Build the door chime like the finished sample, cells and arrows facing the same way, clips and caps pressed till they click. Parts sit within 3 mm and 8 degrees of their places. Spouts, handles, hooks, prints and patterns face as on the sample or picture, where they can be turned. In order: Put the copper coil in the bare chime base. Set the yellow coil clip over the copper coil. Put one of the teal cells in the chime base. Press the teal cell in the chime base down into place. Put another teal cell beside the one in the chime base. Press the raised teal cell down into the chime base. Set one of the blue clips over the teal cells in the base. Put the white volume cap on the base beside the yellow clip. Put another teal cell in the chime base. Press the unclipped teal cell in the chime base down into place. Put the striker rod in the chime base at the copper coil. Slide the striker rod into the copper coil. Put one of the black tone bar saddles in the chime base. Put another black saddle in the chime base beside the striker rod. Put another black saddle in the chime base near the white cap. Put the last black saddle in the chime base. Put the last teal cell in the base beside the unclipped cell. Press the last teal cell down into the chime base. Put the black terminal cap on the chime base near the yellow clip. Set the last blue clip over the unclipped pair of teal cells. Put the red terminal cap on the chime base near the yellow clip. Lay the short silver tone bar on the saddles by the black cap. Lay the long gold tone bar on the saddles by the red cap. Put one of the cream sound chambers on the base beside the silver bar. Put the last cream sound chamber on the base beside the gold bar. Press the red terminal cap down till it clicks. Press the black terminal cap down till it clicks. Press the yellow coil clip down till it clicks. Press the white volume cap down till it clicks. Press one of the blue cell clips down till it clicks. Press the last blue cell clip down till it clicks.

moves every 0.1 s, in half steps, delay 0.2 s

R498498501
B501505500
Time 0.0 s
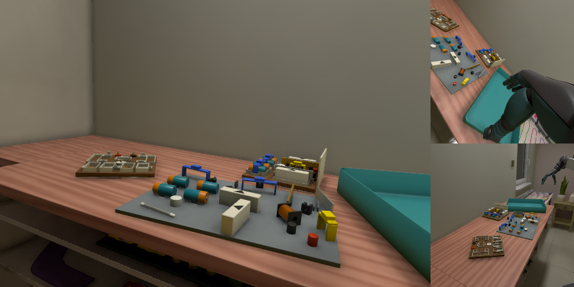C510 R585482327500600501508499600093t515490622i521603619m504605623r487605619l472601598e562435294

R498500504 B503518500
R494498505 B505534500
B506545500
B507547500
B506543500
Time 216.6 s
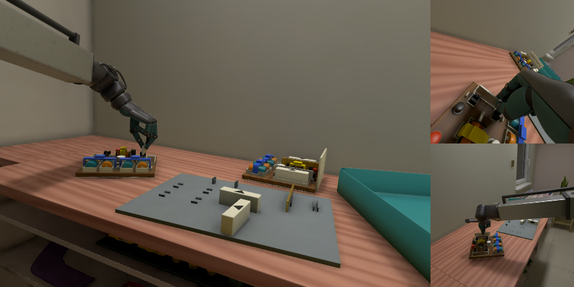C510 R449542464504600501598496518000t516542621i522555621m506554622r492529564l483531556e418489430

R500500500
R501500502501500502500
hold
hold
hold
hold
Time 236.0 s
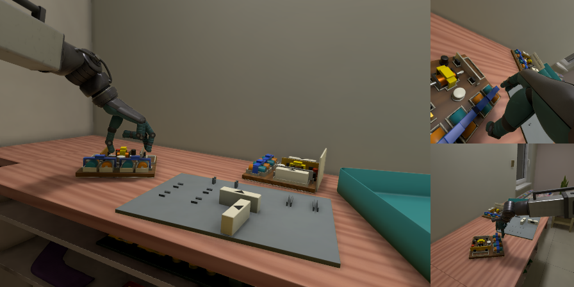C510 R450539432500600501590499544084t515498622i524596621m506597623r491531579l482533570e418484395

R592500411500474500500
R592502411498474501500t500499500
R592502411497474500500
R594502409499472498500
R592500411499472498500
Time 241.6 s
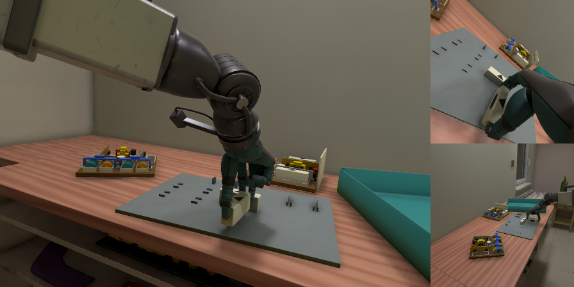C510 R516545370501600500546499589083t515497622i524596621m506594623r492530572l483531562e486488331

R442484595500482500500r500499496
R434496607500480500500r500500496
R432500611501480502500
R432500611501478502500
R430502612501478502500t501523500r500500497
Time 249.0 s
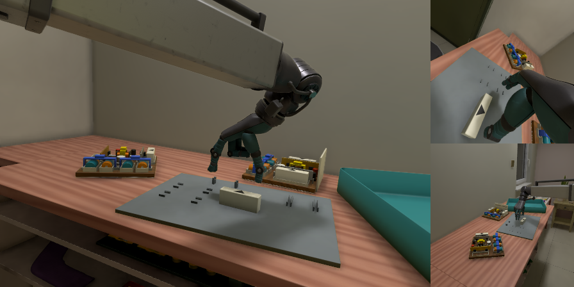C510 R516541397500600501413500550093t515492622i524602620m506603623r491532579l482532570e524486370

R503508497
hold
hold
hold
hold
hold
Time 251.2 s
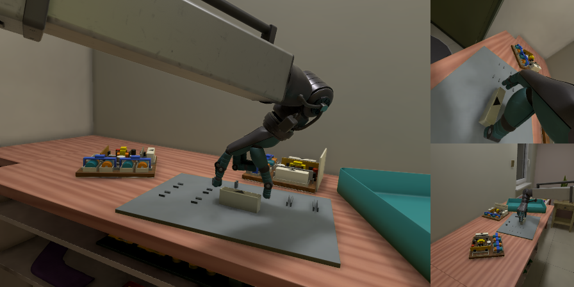C510 R520547390500600500410500544093t515492622i524602620m506603623r491532579l482532570e527492367

R498508501
R498504501
hold
hold
Rt500503500i500498501m500497500
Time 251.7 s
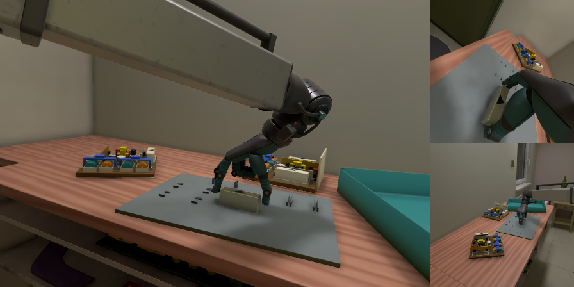C510 R519550390500600500410500544093t515492622i524602620m506603623r491532579l482532570e526495367

Rt500507500i500495502m500494500
Rt500509500i500492502m500491500
Rt500504500i500498501m500501500
Rt501506501i500498501m500499500r500499498l501500499
Rt501513501i500494501m500495500r500499496l501499496
Rt501518501i499490502m500491500l502499496
Rr500499496l502499496
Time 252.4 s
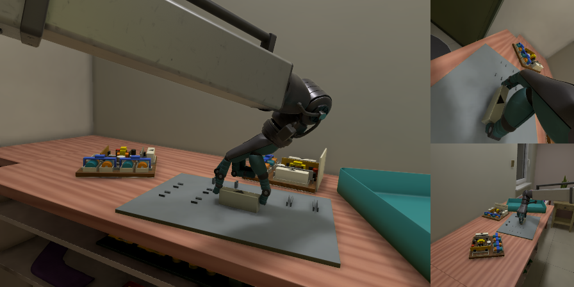C510 R519550390500600500410500544086t515497622i524599621m506598623r491532578l482532570e526495367

R500498500t501518500i499490502m500492500r500499496l502500496
R500490500r500499496l501499496
R498474501r500499496l501499496
R495452504500502500500r500499496l500499496
R482440513499506498500r500499496
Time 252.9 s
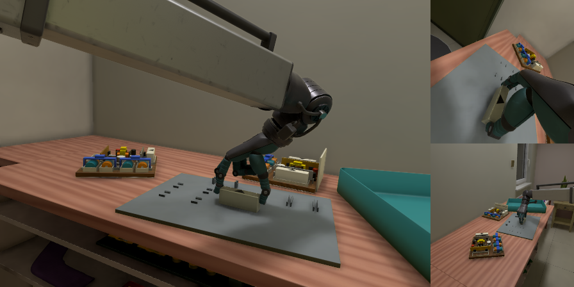C510 R520550390500600500410500544083t515499622i524598621m506596623r491530573l484531563e526494367

R461442528499510498500r500499496l500500498
R436456545500516500500r500500496
R410474561501520502500
R398490569500524500500t500518500r500500496l500501499
R392498574500528500500
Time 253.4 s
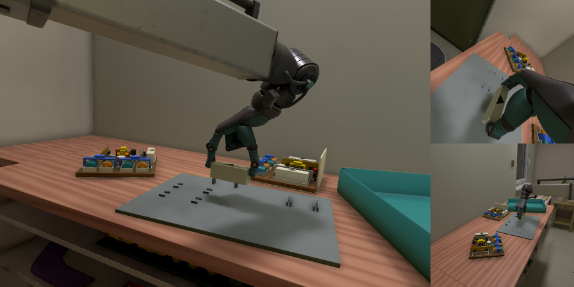C510 R511536395500600500414500551083t515499622i524598621m506596623r492528567l483530558e518482369

R391500572500528500500
R394502573503526500500
R394502573503526500500
R394500573502528499500
R392500571500528500500
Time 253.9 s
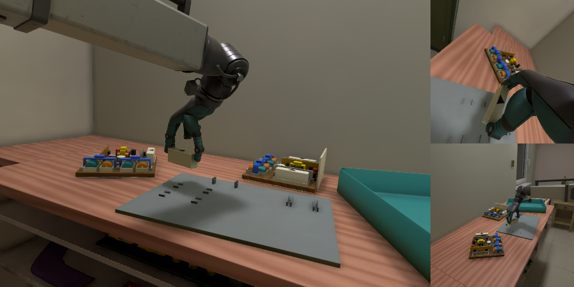C510 R483535414500600499429501570083t514499622i524597621m506596623r492528565l483531556e489480379

R391502572501528502500
R392502574503526500500
R392502574503526500500
R392502574502528499500
R394502573502528499500
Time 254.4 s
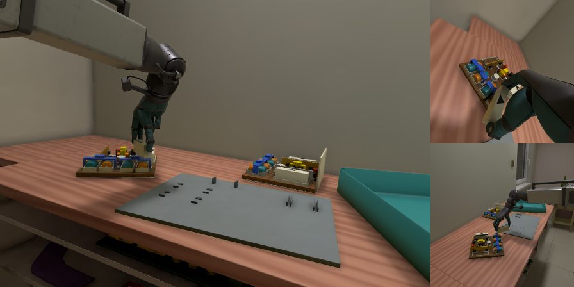C510 R454535433500600499449501586083t514499622i524597621m506596623r492528565l483531556e459480390

R394502573503528500500
R394502573501526502500
R404504566500524500500
R422510554502520499500
R449516536503514500500
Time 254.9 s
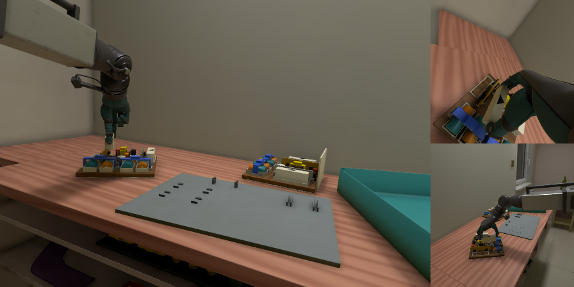C510 R425535452500600499472501596083t514499622i524597621m506596623r492528565l483531556e430480403

R474520519t502518501i499491502r500501498
R492518507
R498508501500500500500
hold
hold
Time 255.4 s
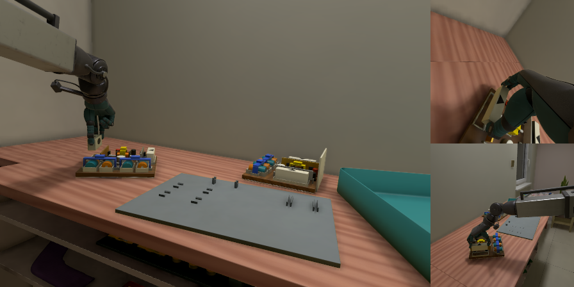C510 R413538460500600500482500598083t515499622i524598621m506596623r492529564l483531556e417484410

hold
hold
hold
R503500500
hold
R503500500
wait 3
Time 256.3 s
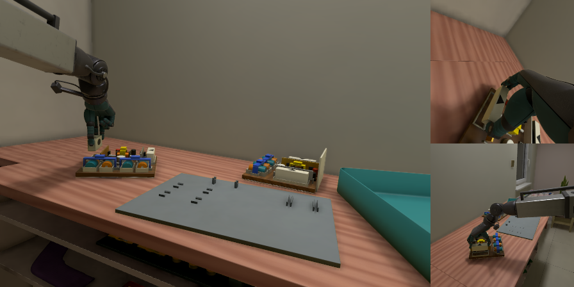C510 R413539460500600500482500598083t515499623i523598621m506596623r492529564l483531556e417484410

hold
Rt500518500i500491502m500492501
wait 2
R501506502500500503500
R501514502500502506500
R503518500500502506500
R503522500500500506500
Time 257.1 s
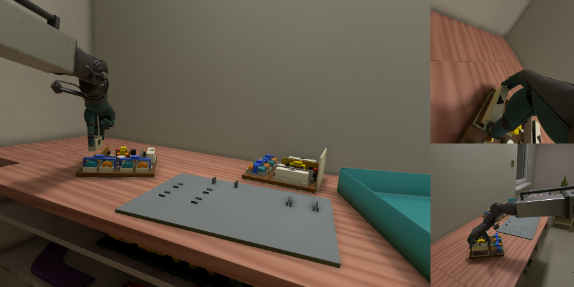C510 R413539460500600500482500598083t514498622i524597621m506596624r492529564l483531556e418484410

R503526500
R503526500500500503500
R500520500
R500516500
R501512502
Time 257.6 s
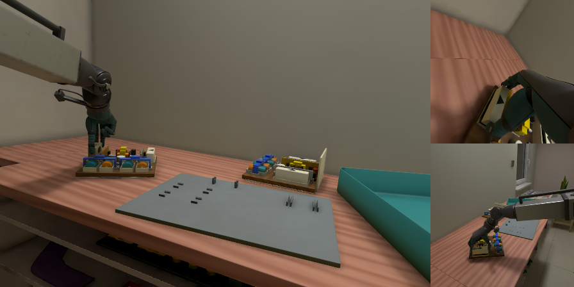C510 R413545460495600499483500598083t514498622i524597621m506596624r492529564l483531556e420490410

R501508502
R500504500t502519500i499492502
hold
hold
Rt501514501i499494501m500495500r500500499
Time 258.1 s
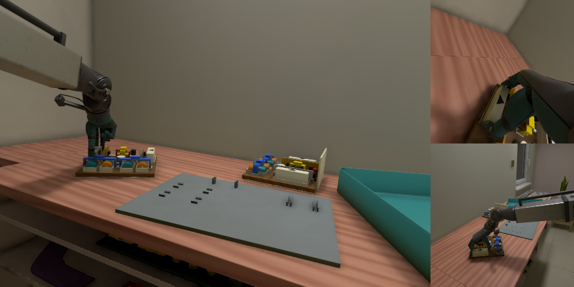C510 R413548460495600500483499599083t514498622i524597621m506596624r492529564l483531556e419492410

R501502502t500505500i500498500m500498500
Rt500499500i500501500m500501500r499500500l499500500
Rr499500500l500500499
Rt500499500i500501500m500501500r500500499l501500500
R501500502m500501500r501500500l501500500
Rt500499500i500501499m500502500
Rt500499500
R501496502
R501490502t500499500m500501500r499500503l500500502
R500478500m500501500r499501505l500500509
R502472499m500502500r499501505l500500506
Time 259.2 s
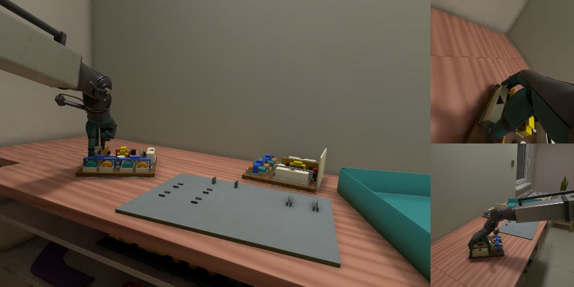C510 R413548460495600499483500599089t514495622i524600620m506599623r492529565l483531556e420492410

R502476499t501499500l500501509
R500484500r500501503l500500504
Rr500501503l500500503
Rr500501503l500501502
Rm500500499r500501503l500501502
